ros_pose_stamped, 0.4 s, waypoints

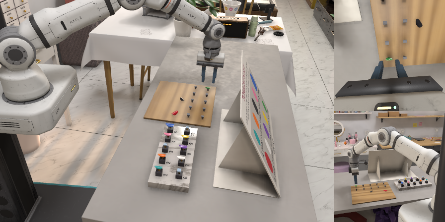R 693 321 63, 0 0 -100, -99 12 0, 34. Base. Camera 606 -848 699, -6 82 -57, 100 9 1
pose: {position: {x: 0.6935, y: 0.3207, z: 0.0632}, orientation: {x: 0.665, y: -0.747, z: 0.000, w: 0.002}}
gripper: {position: 0.0338}
base: {forward: 0.0000, left: 0.0000, turn_left: 0.000}

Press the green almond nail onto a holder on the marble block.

pose: {position: {x: 0.6938, y: 0.3213, z: 0.0583}, orientation: {x: 0.665, y: -0.747, z: 0.000, w: -0.001}}
base: {forward: -0.0005, left: 0.0000, turn_left: 0.000}
